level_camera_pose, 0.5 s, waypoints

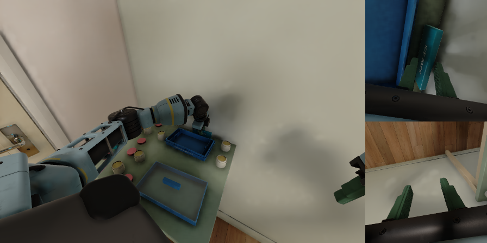R 348 257 114, 6 99 13, -89 0 46, 50. L 114 420 576, 20 92 35, 46 -40 80, 29. Base. Head 41 32. Camera 800, 0 53 85, 100 0 0
R587564278506599513411500546050 L528605394520592535546460580029 B500500500 E500500

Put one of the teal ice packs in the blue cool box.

R587564279506599513411500546050 L529606395526586544543449575024
